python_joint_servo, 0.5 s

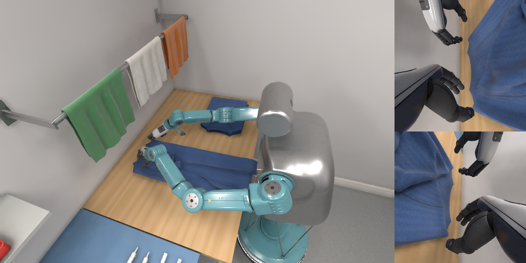R joints 84 7 -52 56 34 -55 -22, 787 -80 848, 47 -29 -83, 62 78 8, 44, tips 16 17 125, 21 76 125, 4 76 125. L joints 83 13 -53 61 35 -56 -20, 783 118 848, 45 30 -84, -65 75 -8, 44, tips 15 -18 125, 21 -76 125, 4 -76 125. Torso joints 160. Base. Camera 222 653 1730, 27 -67 -69, -94 -32 -6
right.servo_j([1.473, 0.128, -0.909, 0.971, 0.589, -0.960, -0.379])
right.gripper.move(0.044)
right.move_thumb(0.016, 0.017, 0.125)
right.move_index(0.021, 0.076, 0.125)
right.move_middle(0.004, 0.076, 0.125)
left.servo_j([1.455, 0.230, -0.918, 1.066, 0.617, -0.984, -0.345])
left.gripper.move(0.044)
left.move_thumb(0.015, -0.018, 0.125)
left.move_index(0.021, -0.076, 0.125)
left.move_middle(0.004, -0.076, 0.125)
torso.move(0.160)
base.move(0.000, 0.000, 0.000)

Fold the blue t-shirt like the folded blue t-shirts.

right.servo_j([1.505, 0.060, -0.909, 0.804, 0.614, -0.885, -0.439])
right.move_thumb(0.016, 0.017, 0.124)
right.move_index(0.021, 0.077, 0.125)
right.move_middle(0.004, 0.077, 0.126)
left.servo_j([1.463, 0.200, -0.920, 0.972, 0.629, -0.927, -0.384])
left.move_index(0.021, -0.077, 0.125)
left.move_middle(0.004, -0.077, 0.125)
